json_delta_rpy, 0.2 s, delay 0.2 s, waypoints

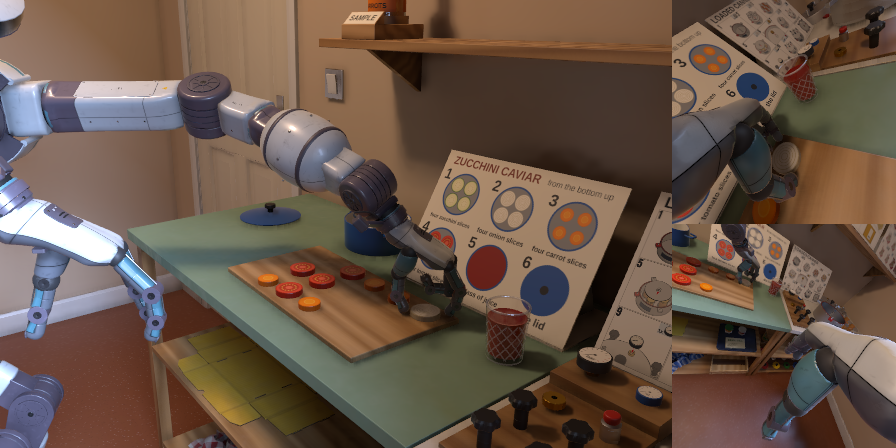R 490 -490 186, 0 0 -100, 100 0 0, 119, tips 21 -14 152, 30 130 154, 6 130 155. L 989 -169 28, 1 -1 -100, -96 28 -1, 42, tips 22 -15 147, 21 -101 149, 8 -55 93. Base. Camera 731 -1199 543, 8 95 -32, 100 -9 0

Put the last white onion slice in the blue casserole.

{"right": {"position": {"x": 0.1, "y": -0.2, "z": 0.1}}, "left": {"position": {"x": -0.4, "y": -0.7, "z": -3.2}, "rotation": {"roll": 0.0, "pitch": 0.0, "yaw": -0.3}, "thumb": {"thumb_x": -0.1, "thumb_y": 0.1, "thumb_z": 0.0}, "index": {"index_x": -0.1, "index_y": 0.1, "index_z": 0.0}, "middle": {"middle_x": 0.0, "middle_y": -0.1, "middle_z": -0.5}}}
